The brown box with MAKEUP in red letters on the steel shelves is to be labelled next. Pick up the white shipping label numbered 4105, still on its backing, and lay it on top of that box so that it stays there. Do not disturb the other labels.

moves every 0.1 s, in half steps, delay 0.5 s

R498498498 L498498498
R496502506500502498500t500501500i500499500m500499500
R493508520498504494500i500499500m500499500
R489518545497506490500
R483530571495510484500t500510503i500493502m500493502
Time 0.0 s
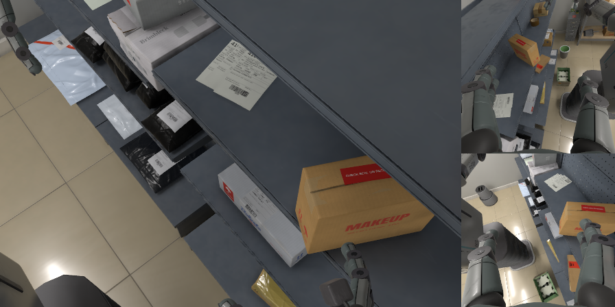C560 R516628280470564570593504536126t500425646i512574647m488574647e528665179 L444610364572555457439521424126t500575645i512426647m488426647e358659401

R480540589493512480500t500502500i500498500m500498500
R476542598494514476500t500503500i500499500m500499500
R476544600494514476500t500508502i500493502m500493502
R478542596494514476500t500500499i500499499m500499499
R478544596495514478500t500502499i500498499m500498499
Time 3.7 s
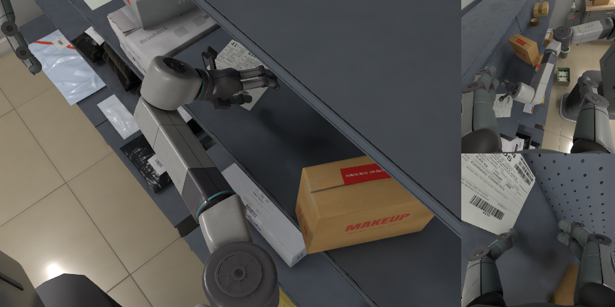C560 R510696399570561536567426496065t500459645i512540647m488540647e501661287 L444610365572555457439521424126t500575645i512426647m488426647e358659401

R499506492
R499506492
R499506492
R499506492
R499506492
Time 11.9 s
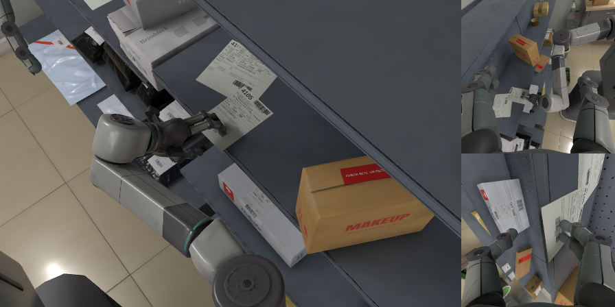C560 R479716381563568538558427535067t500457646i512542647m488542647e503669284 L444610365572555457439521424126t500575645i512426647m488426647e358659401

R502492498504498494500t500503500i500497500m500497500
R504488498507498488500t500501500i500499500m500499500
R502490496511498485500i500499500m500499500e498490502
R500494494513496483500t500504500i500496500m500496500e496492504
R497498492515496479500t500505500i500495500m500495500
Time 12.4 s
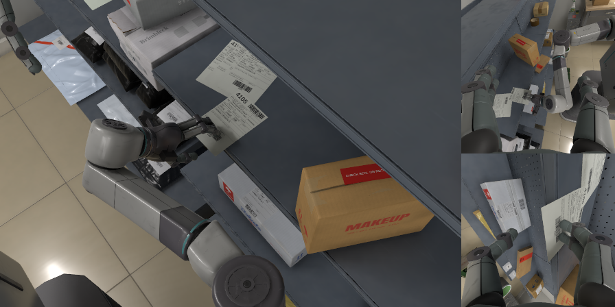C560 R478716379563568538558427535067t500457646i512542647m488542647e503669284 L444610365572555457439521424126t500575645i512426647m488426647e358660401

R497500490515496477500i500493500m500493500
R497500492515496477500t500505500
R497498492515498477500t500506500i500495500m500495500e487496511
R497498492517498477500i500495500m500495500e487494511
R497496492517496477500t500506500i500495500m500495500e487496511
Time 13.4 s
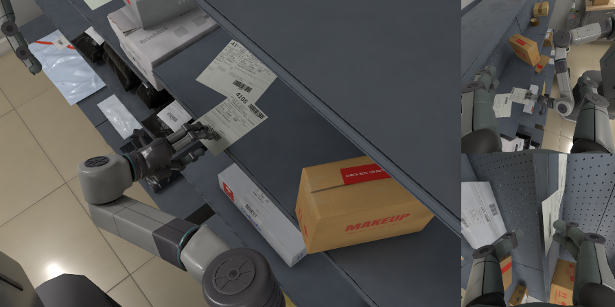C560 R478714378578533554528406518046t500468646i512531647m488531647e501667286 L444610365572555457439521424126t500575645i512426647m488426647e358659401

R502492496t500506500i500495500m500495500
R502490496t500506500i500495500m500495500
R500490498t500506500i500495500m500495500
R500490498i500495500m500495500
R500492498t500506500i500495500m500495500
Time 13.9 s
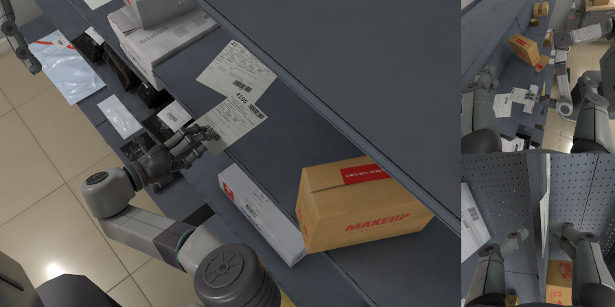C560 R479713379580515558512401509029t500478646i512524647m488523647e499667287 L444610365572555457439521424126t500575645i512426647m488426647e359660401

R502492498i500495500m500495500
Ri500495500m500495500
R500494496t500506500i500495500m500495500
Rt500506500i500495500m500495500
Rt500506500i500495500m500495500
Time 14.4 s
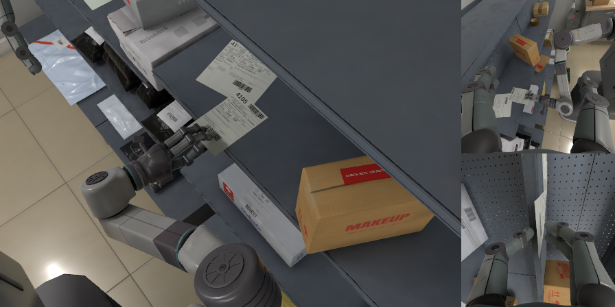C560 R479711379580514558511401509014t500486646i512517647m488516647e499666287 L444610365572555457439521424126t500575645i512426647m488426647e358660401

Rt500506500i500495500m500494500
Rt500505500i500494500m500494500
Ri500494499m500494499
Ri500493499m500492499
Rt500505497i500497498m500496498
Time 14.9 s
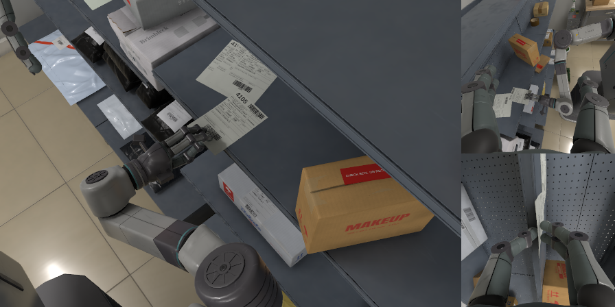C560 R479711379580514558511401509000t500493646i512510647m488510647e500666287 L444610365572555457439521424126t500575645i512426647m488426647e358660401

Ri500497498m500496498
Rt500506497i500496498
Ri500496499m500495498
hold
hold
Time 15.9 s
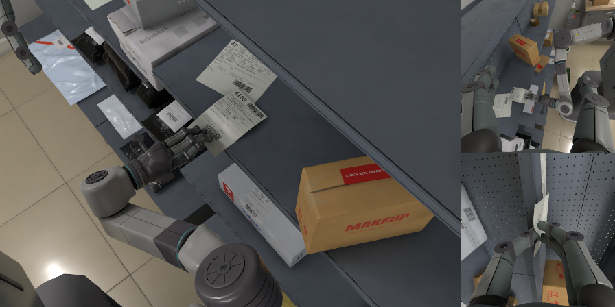C560 R479711379580514558511401509000t500494647i512507648m488508648e500666287 L444610365572555457439521424126t500575645i512426647m488426647e358660401

hold
hold
hold
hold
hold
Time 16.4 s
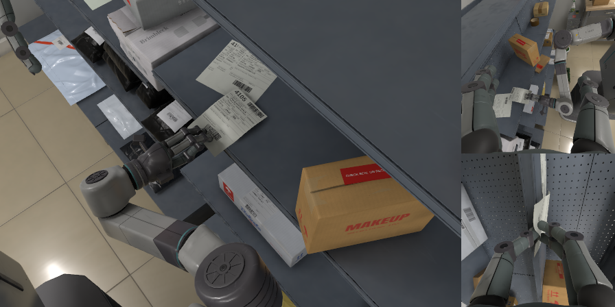C560 R479711379580514558511401509000t500494647i512507648m488507648e500666287 L444610365572555457439521424126t500575645i512426647m488426647e358660401

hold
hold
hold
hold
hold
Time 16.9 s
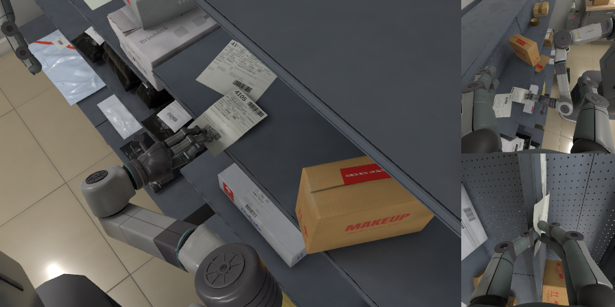C560 R479711379580514558511401509000t500494647i512507648m488507648e500666287 L444610365572555457439521424126t500575645i512426647m488426647e358660401

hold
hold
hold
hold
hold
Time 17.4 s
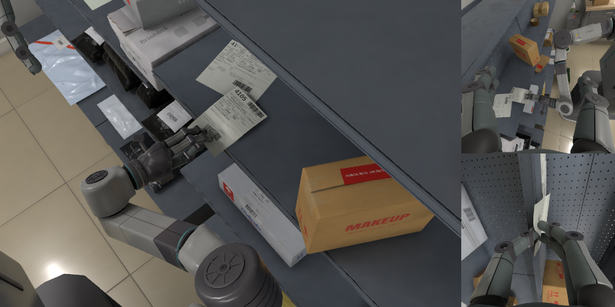C560 R479711379580514558511401509000t500494647i512507648m488507648e500666287 L444610365572555457439521424126t500575645i512426647m488426647e358660401

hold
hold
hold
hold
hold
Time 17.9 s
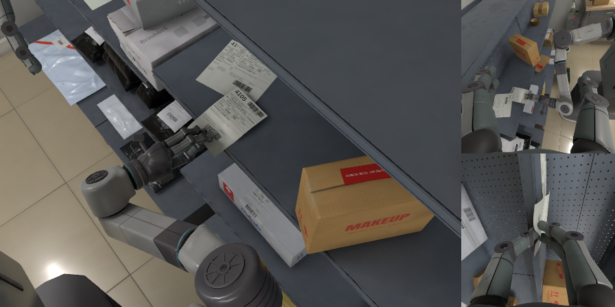C560 R479711379580514558511401509000t500494647i512507648m488507648e500666287 L444610365572555457439521424126t500575645i512426647m488426647e358660401

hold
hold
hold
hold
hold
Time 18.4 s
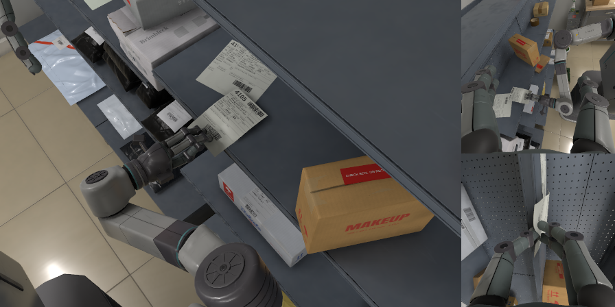C560 R479711379580514558511401509000t500494647i512507648m488507648e500666287 L444610365572555457439521424126t500575645i512426647m488426647e358660401

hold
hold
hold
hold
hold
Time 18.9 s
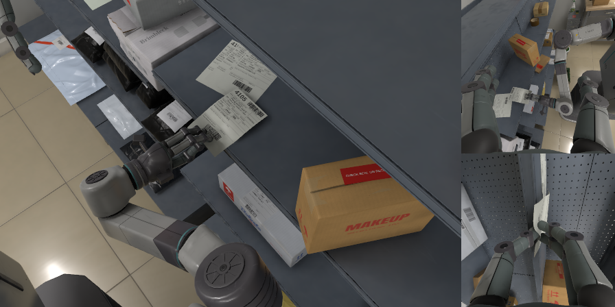C560 R479711379580514558511401509000t500494647i512507648m488507648e500666287 L444610365572555457439521424126t500575645i512426647m488426647e358660401

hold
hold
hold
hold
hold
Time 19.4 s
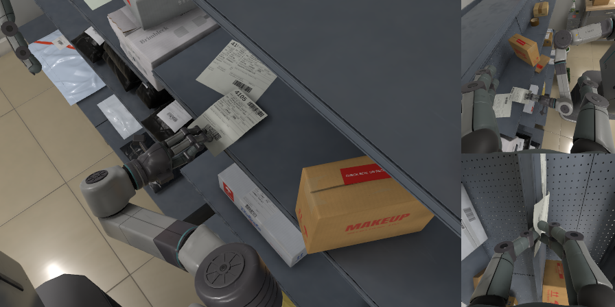C560 R479711379580514558511401509000t500494647i512507648m488507648e500666287 L444610365572555457439521424126t500575645i512426647m488426647e358660401

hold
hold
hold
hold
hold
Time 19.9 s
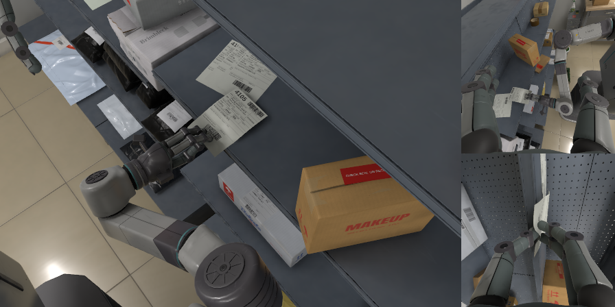C560 R479711379580514558511401509000t500494647i512507648m488507648e500666287 L444610365572555457439521424126t500575645i512426647m488426647e358660401

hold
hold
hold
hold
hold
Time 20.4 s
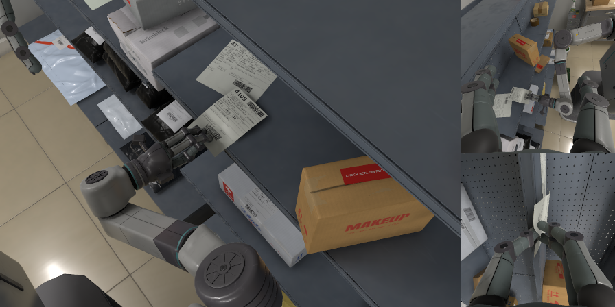C560 R479711379580514558511401509000t500494647i512507648m488507648e500666287 L444610365572555457439521424126t500575645i512426647m488426647e358660401

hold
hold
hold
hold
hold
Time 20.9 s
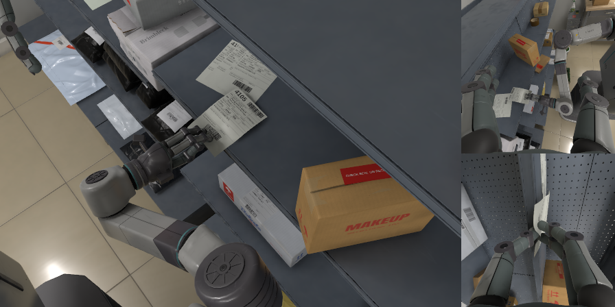C560 R479711379580514558511401509000t500494647i512507648m488507648e500666287 L444610365572555457439521424126t500575645i512426647m488426647e358660401

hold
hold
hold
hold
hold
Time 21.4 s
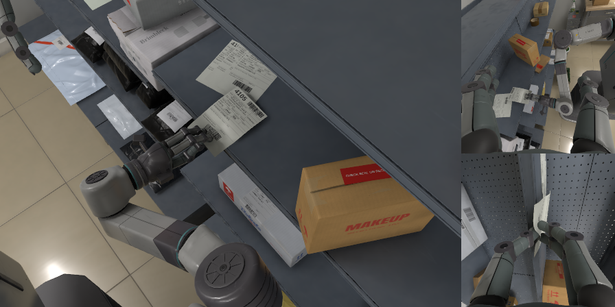C560 R479711379580514558511401509000t500494647i512507648m488507648e500666287 L444610365572555457439521424126t500575645i512426647m488426647e358660401

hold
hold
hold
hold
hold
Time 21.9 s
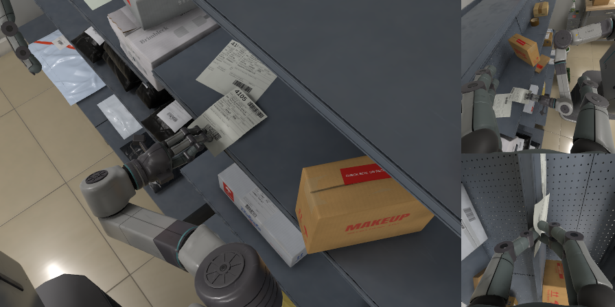C560 R479711379580514558511401509000t500494647i512507648m488507648e500666287 L444610365572555457439521424126t500575645i512426647m488426647e358660401

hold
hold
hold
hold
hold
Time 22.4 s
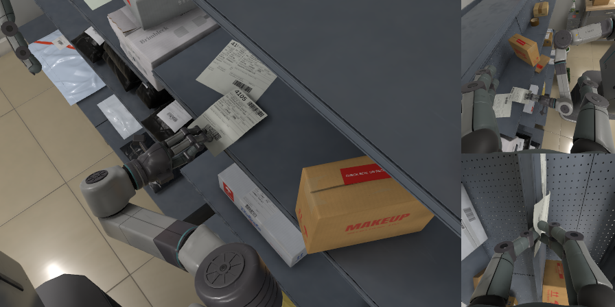C560 R479711379580514558511401509000t500494647i512507648m488507648e500666287 L444610365572555457439521424126t500575645i512426647m488426647e358660401

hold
R498490494
R495482492
R491470487500502500500e498484502
R489456481e500478502
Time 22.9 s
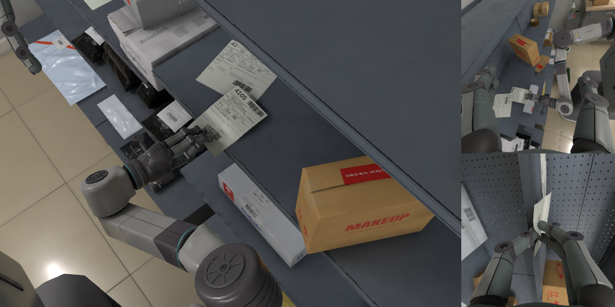C560 R479711379580514558511401509000t500494647i512507648m488507648e500666287 L444610365572555457439521424126t500575645i512426647m488426647e358660401

R490440475502506500500e502474500
R492434468502508498500
R494430466502510498500
R496436468500510498500e502466498
R494430466500510498500e482402505
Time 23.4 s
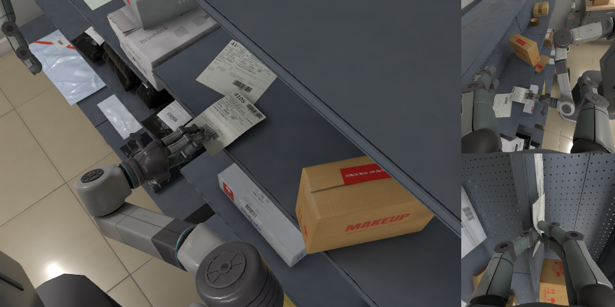C560 R478706377580514558511401509000t500494647i512507648m488507648e500664287 L444610365572555457439521424126t500575645i512426647m488426647e358660401

R493420460502512498500e462350502
R493412454502514496500e451344491
R493404452502516496500e449360479
R493404450500516498500e452378469
R497404450500516498500e455394461
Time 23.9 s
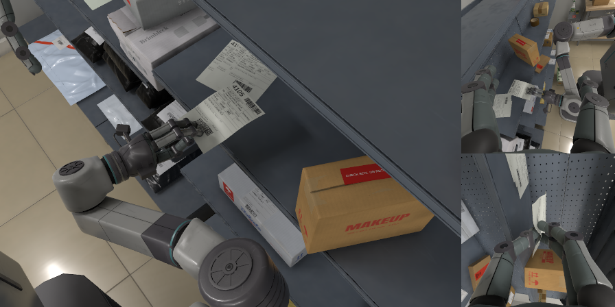C560 R476690370584513552511401508000t500494647i512507648m488507648e502657286 L444610365572555457439521424126t500575645i512426647m488426647e358659401

R505406450502516498500e463406454
R517414449502516498500e471418448
R533422446500516498500e468416438
R549436445500516496500e459416430
R565448446502516496500e453422427
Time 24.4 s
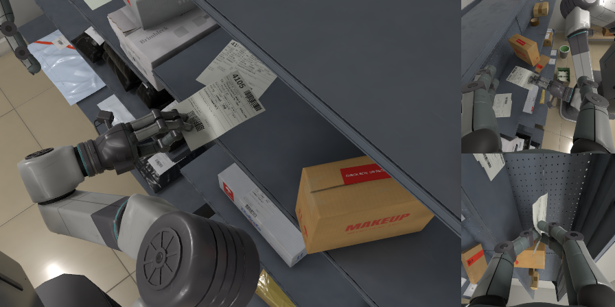C560 R475666358591510541508400505000t500494647i512507648m488507648e491619282 L444610365572555457439521424126t500575645i512426647m488426647e358660401

R575468451502514498500e462442434
R581482457502514498500e493470450
R588490458502512498500e522488461
R590496460500510498500e534496466
R590496460500510498500e532496468
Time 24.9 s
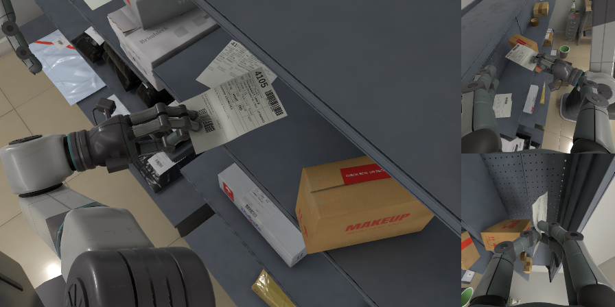C560 R485645343596506527506400503000t500494647i512507648m488507648e479591261 L444610365572555457439521424126t500575645i512426647m488426647e358659401

R580496463502510498500e528498472
R570494465502510498500e537506476
R556496470500508498500e537510480
R548496475500506500500
R537496482500504500500
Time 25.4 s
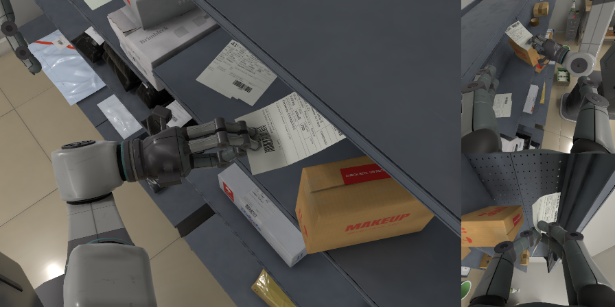C560 R506642334598504518504400502000t500494647i512507648m488507648e482586251 L444610365572555457439521424126t500575645i512426647m488426647e358660401

R523496486
R513498489502502498500
hold
hold
hold
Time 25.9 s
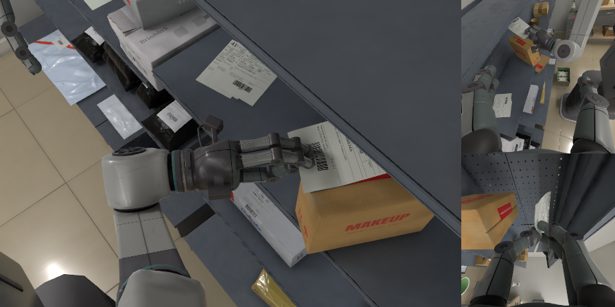C560 R523642327599504510503400501000t500494647i512507648m488507648e490587244 L444610365572555457439521424126t500575645i512426647m488426647e358660401

hold
hold
hold
hold
hold
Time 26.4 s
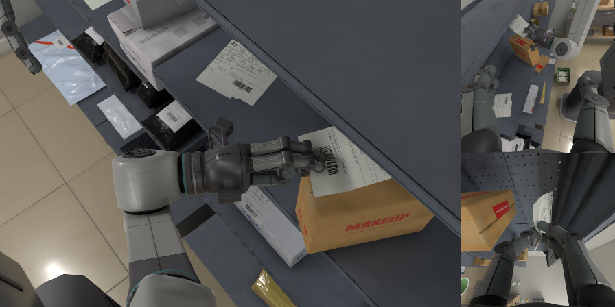C560 R526642326600502509502400500000t500494647i512507648m488507648e492587243 L444610365572555457439521424126t500575645i512426647m488426647e358660401

hold
hold
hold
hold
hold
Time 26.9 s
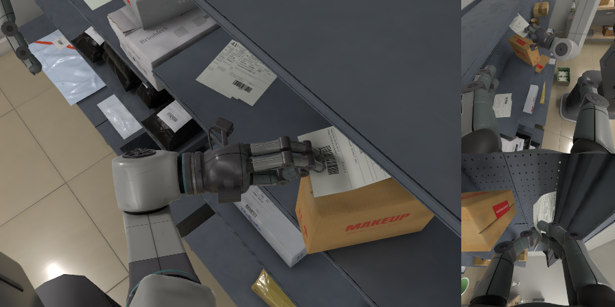C560 R526642326600503509503400500000t500494647i512507648m488507648e492587243 L444610365572555457439521424126t500575645i512426647m488426647e358660401

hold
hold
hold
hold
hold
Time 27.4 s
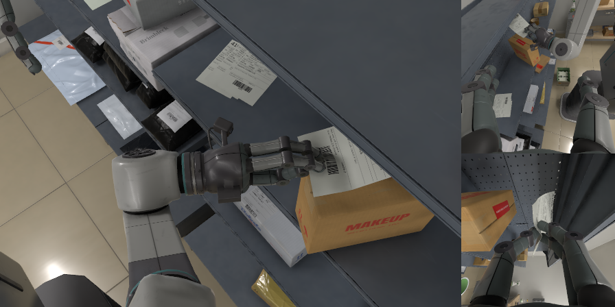C560 R526642326600503509502400500000t500494647i512507648m488507648e492587243 L444610365572555457439521424126t500575645i512426647m488426647e358660401

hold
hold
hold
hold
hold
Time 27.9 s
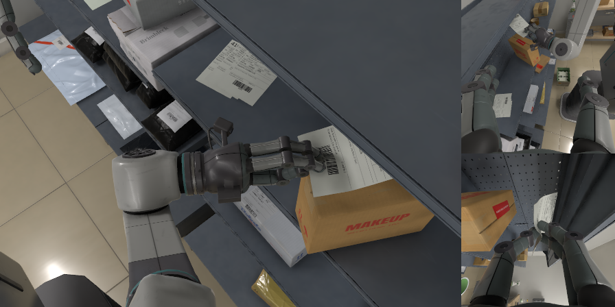C560 R526642326600503509502400500000t500494647i512507648m488507648e492587243 L444610365572555457439521424126t500575645i512426647m488426647e358660401

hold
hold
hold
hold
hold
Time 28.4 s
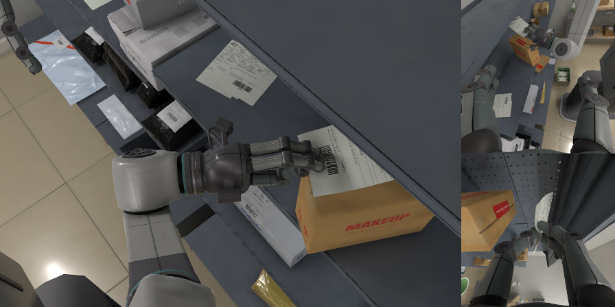C560 R526642326600503509502400500000t500494647i512507648m488507648e492587243 L444610365572555457439521424126t500575645i512426647m488426647e358660401

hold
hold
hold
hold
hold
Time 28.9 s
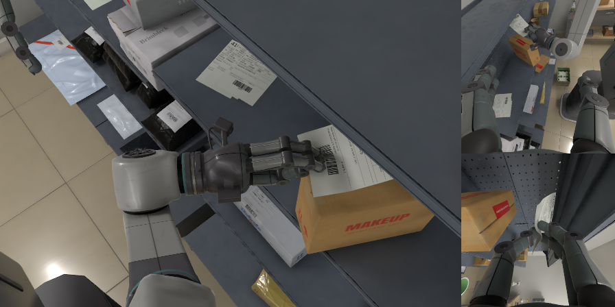C560 R526642326600502509502400500000t500494647i512507648m488507648e492587243 L444610365572555457439521424126t500575645i512426647m488426647e358660401

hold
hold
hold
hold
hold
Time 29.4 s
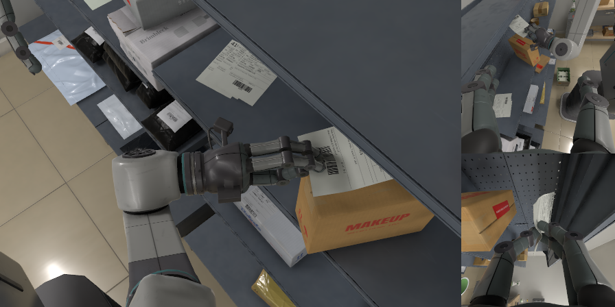C560 R526642326600503509502400500000t500494647i512507648m488507648e492587243 L444610365572555457439521424126t500575645i512426647m488426647e358660401

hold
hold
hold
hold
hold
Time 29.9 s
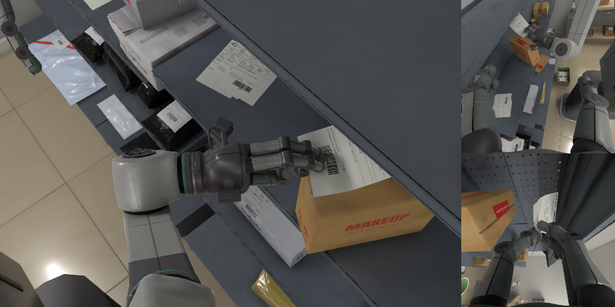C560 R526642326600502509502400500000t500494647i512507648m488507648e492587243 L444610365572555457439521424126t500575645i512426647m488426647e358660401

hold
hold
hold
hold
R498506496500500504500
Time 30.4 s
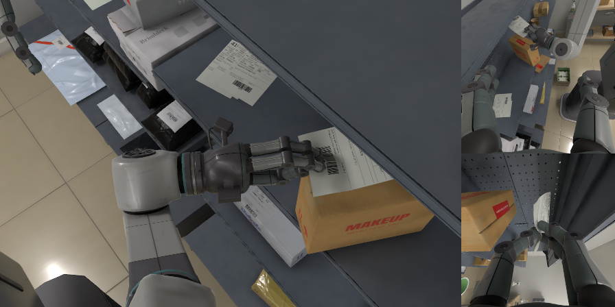C560 R526642326600503509502400500000t500494647i512507648m488507648e492587243 L444610365572555457439521424126t500575645i512426647m488426647e358660401

R498518496499500508500
R496534494499500512500
R496544494499500516500e513512509
R494546494499500518500
R494548494499498518500
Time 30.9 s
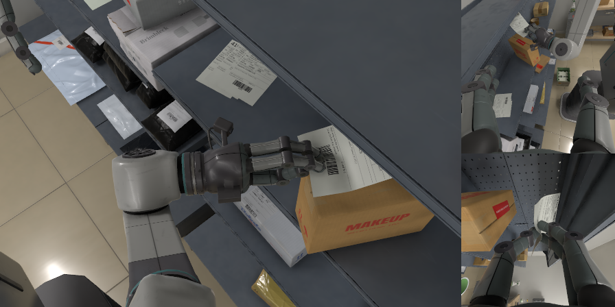C560 R526642326600503509503400500000t500494647i512507648m488507648e492587243 L444610365572555457439521424126t500575645i512426647m488426647e358660401

R494548494499498516500
R494544494499500516500
R494536494499500514500
R496528496499500510500e506506506
R498518496498500506500
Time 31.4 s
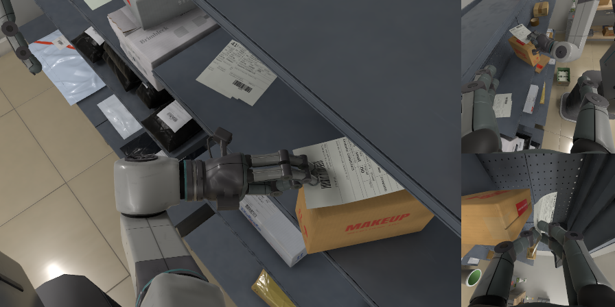C560 R524653325598516509516401502000t500494647i512507648m488507648e495590244 L444610365572555457439521424126t500575645i512426647m488426647e358660401

R498508496500500504500
R498504496t500503498i500498498m500498498
R498502494t500501499i500498499m500497499
R498502494t500494499i500504499m500503499
R498502496500500502500t500498499i500499499m500498499
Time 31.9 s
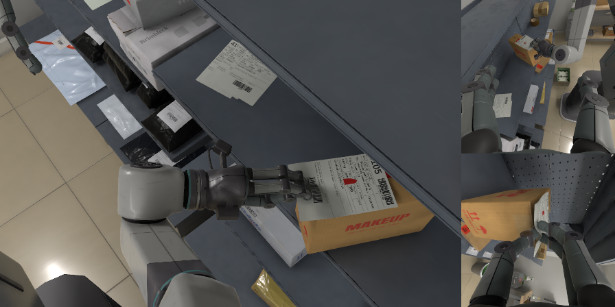C560 R523664325596528510528404503000t500494647i512507648m488507648e499594246 L444610365572555457439521424126t500575645i512426647m488426647e358660401

R498502496499500508500t500493499i500505499m500505499
R498500496499500514500t500498500i500501500m500501500
R496500496499500518500t500493500i500507500m500507500
R496500496499500518500t500498500i500502500m500502500
R496500496499500518500t500493500i500507500m500507500
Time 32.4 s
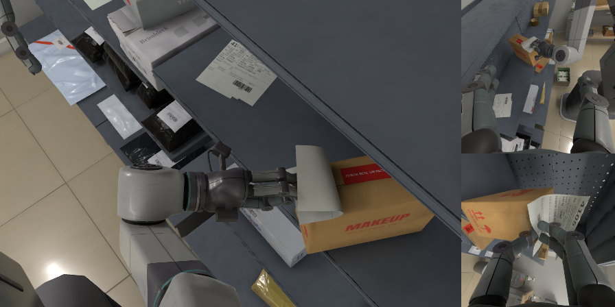C560 R522666325595529510529404503000t500492646i512508647m488508647e500594246 L444610365572555457439521424126t500575645i512426647m488426647e358660401

R496498496499500518500t500498500i500502500m500502500
R500498496499500518500t500493500i500507500m500507500
R504498498499500518500t500499500i500502500m500502500
R506498498497500518500t500494500i500507500m500507500
R504498498497498518500t500498500i500502500m500502500
